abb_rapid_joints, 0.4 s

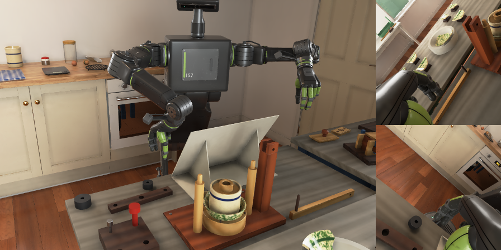R joints 95 25 -113 68 -67 108 19, 472 -221 958, 0 -1 -100, -92 -38 0, 58, tips 15 10 124, 23 83 125, 6 83 125, -10 40 66, -22 39 60. L joints 92 87 -77 127 79 -71 34, 410 337 1099, 0 0 -100, -99 14 0, 54, tips 15 -12 124, 24 -81 126, 6 -82 125, -10 -40 66, -22 -39 60. Torso joints 465. Base. Camera 1516 -327 1483, -91 18 -37, 18 98 3
T_ROB_R: MoveAbsJ [94.7,24.8,-113.0,68.4,-66.6,107.6,18.6], vmax, fine, tool0;
T_ROB_R: g_MoveTo 58.3;
T_ROB_R: Set_thumb [14.7,10.0,124.1];
T_ROB_R: Set_index [23.3,83.2,124.9];
T_ROB_R: Set_middle [6.0,83.4,125.4];
T_ROB_R: Set_ring [-9.6,39.9,66.1];
T_ROB_R: Set_little [-21.6,38.8,59.8];
T_ROB_L: MoveAbsJ [92.2,87.1,-76.6,126.6,79.4,-70.9,33.8], vmax, fine, tool0;
T_ROB_L: g_MoveTo 54.5;
T_ROB_L: Set_thumb [14.7,-12.1,124.3];
T_ROB_L: Set_index [23.6,-81.5,125.6];
T_ROB_L: Set_middle [5.9,-81.7,125.3];
T_ROB_L: Set_ring [-9.8,-39.9,65.8];
T_ROB_L: Set_little [-21.5,-38.7,60.0];
Set_torso [464.7];
Set_base [0.0,0.0,0.0];

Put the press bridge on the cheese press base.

T_ROB_R: MoveAbsJ [95.7,26.0,-116.4,78.4,-80.7,105.1,-1.3], vmax, fine, tool0;
T_ROB_R: g_MoveTo 58.2;
T_ROB_R: Set_thumb [14.7,9.9,124.1];
T_ROB_R: Set_index [23.3,83.4,124.9];
T_ROB_R: Set_middle [6.0,83.5,125.4];
T_ROB_R: Set_little [-21.4,38.8,59.9];
T_ROB_L: MoveAbsJ [92.2,87.0,-76.6,126.6,79.4,-71.0,33.8], vmax, fine, tool0;
T_ROB_L: g_MoveTo 54.4;
T_ROB_L: Set_thumb [15.1,-11.9,124.3];
T_ROB_L: Set_index [23.4,-81.7,125.6];
T_ROB_L: Set_little [-21.3,-38.6,60.0];
Set_base [0.1,0.0,0.0];
